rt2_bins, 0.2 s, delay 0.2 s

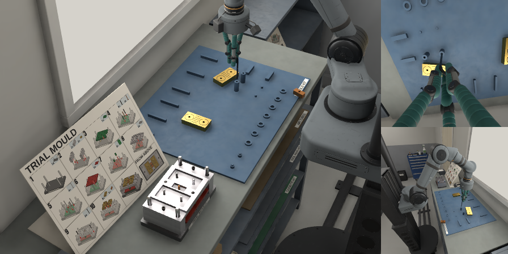R 492 -130 137, -2 -2 -100, -48 88 0, 9. Base. Camera -127 1411 1331, 34 -66 -67, -89 -45 -1

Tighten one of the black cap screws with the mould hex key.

0 122 156 134 130 127 166 255 128 128 128
